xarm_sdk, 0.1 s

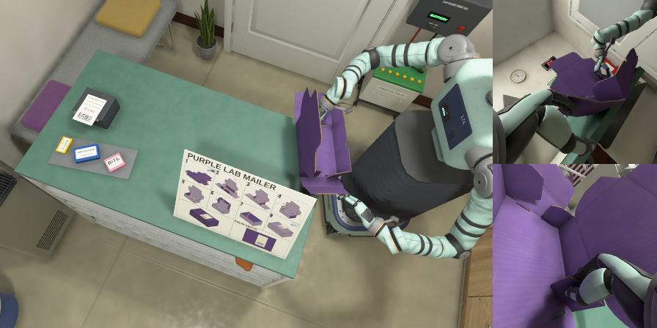R 531 -66 920, 18 -1 -98, 70 71 12, 0, tips 11 32 103, 18 41 105, 2 42 104. L 425 248 943, 45 -45 -77, -55 54 -64, 57, tips 13 -5 104, 18 -75 105, 4 -75 105. Base. Camera 872 575 2101, -8 -38 -92, -100 1 8
right.set_servo_cartesian([530.9, -65.8, 919.9, 172.8, 7.7, 134.5])
right.set_gripper_position(0)
right.move_thumb(11.5, 32.0, 103.3)
right.move_index(17.8, 40.5, 105.0)
right.move_middle(2.1, 41.7, 104.0)
left.set_servo_cartesian([425.3, 248.2, 943.2, -140.3, -0.3, -134.8])
left.set_gripper_position(600)
left.move_thumb(12.7, -5.1, 104.1)
left.move_index(17.6, -74.5, 105.3)
left.move_middle(3.5, -74.6, 105.1)
base.move(0.0, 0.0, 0.0)

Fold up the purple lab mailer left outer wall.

right.set_servo_cartesian([531.2, -66.1, 909.2, 173.3, 7.3, 134.6])
right.move_thumb(17.6, 62.6, 86.0)
right.move_index(15.0, 18.8, 91.3)
right.move_middle(4.4, 32.1, 98.9)
left.set_servo_cartesian([425.8, 230.0, 962.8, -145.2, 0.0, -133.3])
left.set_gripper_position(679)
left.move_thumb(12.7, -3.1, 104.1)
left.move_index(17.6, -79.5, 105.3)
left.move_middle(3.5, -75.6, 105.1)
